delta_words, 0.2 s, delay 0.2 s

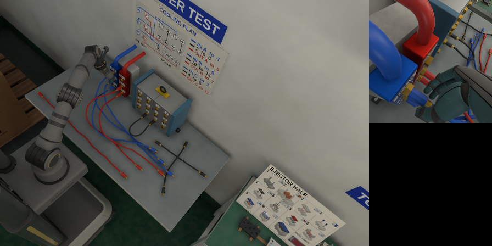R -195 1212 997, -12 88 47, 70 41 -58, 25, tips 12 20 105, 18 58 105, 4 58 105. Base. Camera 1392, 17 84 51, 98 -19 0

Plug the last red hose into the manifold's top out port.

R left 50 up 34 near 41 tipnear 1 ccw 9 tipright 3 close 1t500500500i500500500m499500500 B500500500
